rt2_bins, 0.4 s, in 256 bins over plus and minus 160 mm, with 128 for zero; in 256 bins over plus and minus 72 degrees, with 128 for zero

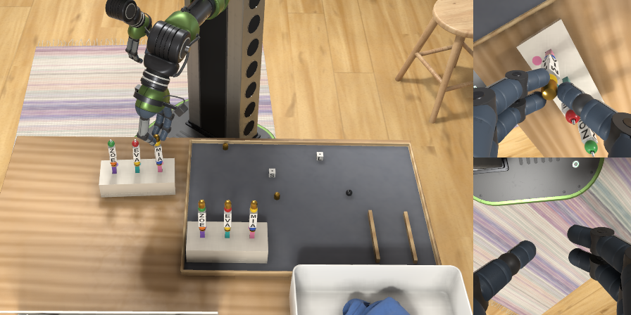R 73 -199 641, 0 -1 -100, 100 0 0, 27, tips 0 -23 145, 12 22 147, -12 22 147. L 567 361 988, 0 0 -100, 99 12 0, 7, tips 0 13 146, 12 -11 147, -12 -12 147. Base. Camera 1330 1181 2102, -54 -42 -73, -63 78 2

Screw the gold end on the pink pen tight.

0 128 128 128 128 128 128 200 128 128 128 128 128 128 128 128 128 127 127 128 128 128 56 255 128 124 126 128 131 126 128 133 126 128 128 128
